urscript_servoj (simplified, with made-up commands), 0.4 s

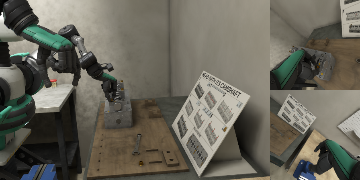R joints 110 87 -45 120 -81 107 -147, 348 -348 1214, 0 0 -100, 100 1 0, 30, tips 15 16 125, 15 78 126, 6 44 74, -10 40 66, -22 39 59. L joints 141 41 -120 127 84 -97 129, 435 176 1011, 3 4 -100, -61 -79 -5, 1, tips 16 -35 124, 16 -59 125, 6 -44 73, -10 -40 65, -21 -39 58. Torso joints 222. Base. Camera 492 -945 1341, 5 97 -26, 100 -6 -5
right: servoj([1.9139, 1.5271, -0.7877, 2.1020, -1.4137, 1.8621, -2.5582])
right: rq_move(175)
right: set_thumb([0.015, 0.016, 0.125])
right: set_index([0.015, 0.078, 0.126])
right: set_middle([0.006, 0.044, 0.074])
right: set_ring([-0.010, 0.040, 0.066])
right: set_little([-0.022, 0.039, 0.059])
left: servoj([2.4620, 0.7102, -2.0991, 2.2146, 1.4699, -1.7004, 2.2451])
left: rq_move(251)
left: set_thumb([0.016, -0.035, 0.124])
left: set_index([0.016, -0.059, 0.125])
left: set_middle([0.006, -0.044, 0.073])
left: set_ring([-0.010, -0.040, 0.065])
left: set_little([-0.021, -0.039, 0.058])
set_torso([0.222])
set_base([0.000, 0.000, 0.0000])

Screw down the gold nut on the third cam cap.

right: servoj([1.9134, 1.5274, -0.7877, 2.1016, -1.4143, 1.8616, -2.5594])
right: rq_move(174)
right: set_little([-0.021, 0.039, 0.060])
left: servoj([2.5164, 1.1788, -2.1502, 2.4160, 1.2264, -1.1943, 1.2420])
left: rq_move(255)
left: set_thumb([0.016, -0.045, 0.121])
left: set_index([0.018, -0.049, 0.122])
left: set_middle([0.006, -0.044, 0.069])
left: set_ring([-0.009, -0.040, 0.061])
left: set_little([-0.021, -0.039, 0.054])
set_base([0.000, 0.000, -0.0002])
